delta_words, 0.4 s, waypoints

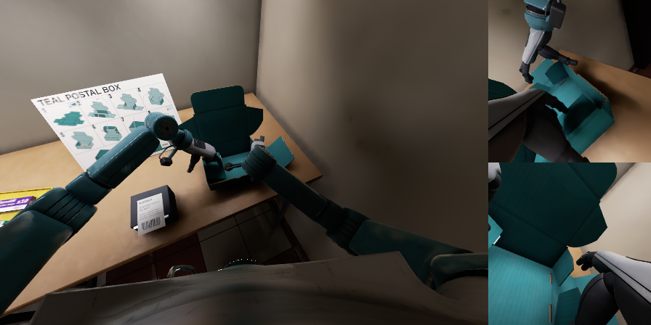R 46 506 375, 3 99 16, 18 -16 97, 96, tips 15 -33 110, 21 126 111, 4 126 111. L -143 501 343, -13 99 -4, -95 -14 -28, 72, tips 16 12 123, 17 -103 124, 6 -46 77. Base. Head -6 54. Camera 1416, 0 81 59, 100 0 0

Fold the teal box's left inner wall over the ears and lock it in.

R right 0 tipnear 1t500501500i500499499m500500500 L right 5 down 4 away 2 tipaway 1 ccw 1 tipright 2 close 29t499484502i498527502m500503498 B500500500
